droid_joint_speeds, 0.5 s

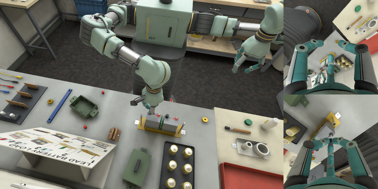R joints 108 5 -106 83 -98 94 30, 502 34 166, 0 -1 -100, -97 -25 0, 10, tips 0 -12 146, 10 6 146, -12 7 146. L joints 120 79 -80 126 -130 161 59, 286 390 299, 0 -1 -100, 26 96 -1, 46, tips 0 31 146, 26 -15 146, -27 -16 146. Torso joints 367. Base. Camera 859 58 776, -56 -11 -82, -22 98 2

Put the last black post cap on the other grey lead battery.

[-0.01, 0.00, 0.00, -0.01, 0.00, -0.01, -0.01, 1.00, 0.000, 0.000, 0.000, 0.000, 0.000, 0.000, 0.000, 0.000, 0.000, 0.00, 0.01, 0.00, 0.00, 0.00, 0.00, -0.01, 0.68, 0.000, 0.000, 0.000, 0.000, 0.000, 0.000, 0.000, 0.000, 0.000, 0.000, 0.000, 0.000, 0.000]
